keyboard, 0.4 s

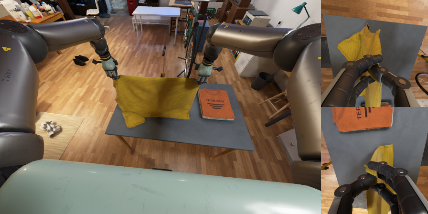R 259 503 560, 1 99 10, -9 11 -99, 0, tips 0 -7 143, 23 -3 143, 0 11 148, -23 -6 144. L -309 497 606, 1 99 11, 10 -11 99, 0, tips 0 2 144, 23 6 142, 0 -15 149, -23 0 145. Base. Head 5 55. Camera 874, 0 82 57, 100 0 0

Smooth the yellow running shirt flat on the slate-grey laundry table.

B 43 0 0.0
